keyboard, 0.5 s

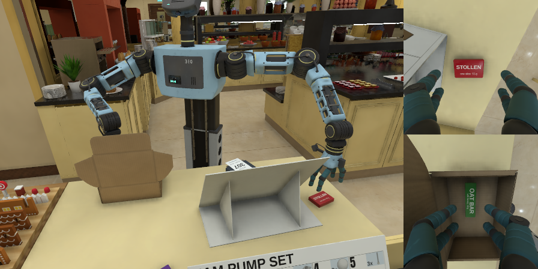R -365 574 867, 0 100 0, -13 0 99, 47, tips 18 -32 131, 19 32 131, -19 31 131, -19 -31 131. L 475 596 780, -1 100 0, 90 1 43, 104, tips 18 60 131, 19 -60 131, -19 -59 131, -19 60 131. Base. Camera 1491, -1 44 90, 100 3 0

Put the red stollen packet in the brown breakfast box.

R> x1 L> f57 s1 q1 middle 0 -1 0
